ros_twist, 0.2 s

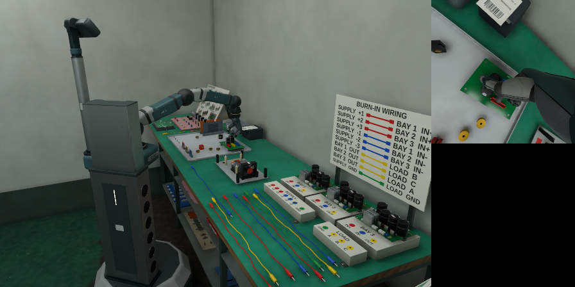R 576 -379 879, -33 51 -80, 43 -67 -60, 0, tips 76 49 104, 20 43 117, 5 35 74. Base. Camera -1328 -916 1527, 90 30 -33, 31 -95 -3

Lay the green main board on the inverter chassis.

twist: {linear: {x: 0.010, y: 0.010, z: -0.081}, angular: {x: 0.00, y: 0.00, z: 0.00}}
gripper: {position: 0.000}
thumb: {thumb_x: -0.005, thumb_y: 0.007, thumb_z: 0.000}
index: {index_x: 0.000, index_y: 0.000, index_z: 0.000}
middle: {middle_x: 0.000, middle_y: 0.000, middle_z: 0.000}
cmd_vel: {linear: {x: 0.000, y: 0.000}, angular: {z: 0.00}}
